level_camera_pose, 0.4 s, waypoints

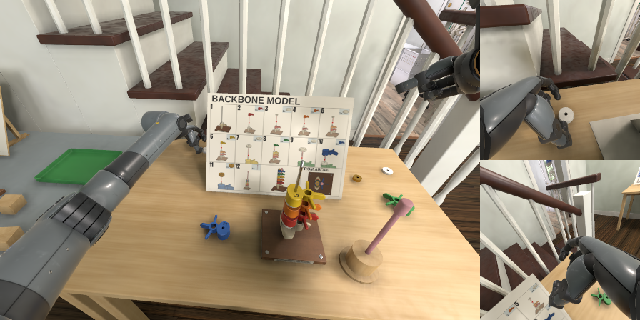R 365 167 452, -42 65 64, 88 12 46, 26, tips 17 17 107, 27 75 109, 6 44 75, -13 40 66. L -147 479 670, 53 85 -2, 8 -7 -99, 28, tips 18 -16 108, 27 -77 109, 6 -43 75, -13 -40 67. Base. Head 3 39. Camera 1259, 0 63 77, 100 0 0
R591542363458565564588512546026t500500500i500500500m500500500r500500500 L463620418553585498508493401028t500500500i500500500m500500500r500500500 B500500500 E500500

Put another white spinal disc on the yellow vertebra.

L467625417554584498507493401028r500501500
